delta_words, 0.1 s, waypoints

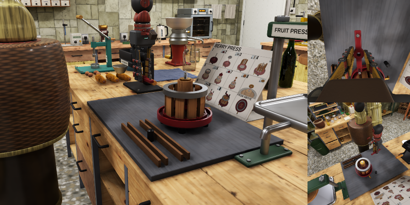R -44 244 1108, 0 100 1, 83 0 56, 30. Base. Camera 1234, 0 31 95, 100 0 0

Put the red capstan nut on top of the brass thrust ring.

R right 45 up 28 near 34 tipnear 1 ccw 5 close 30 B500500500
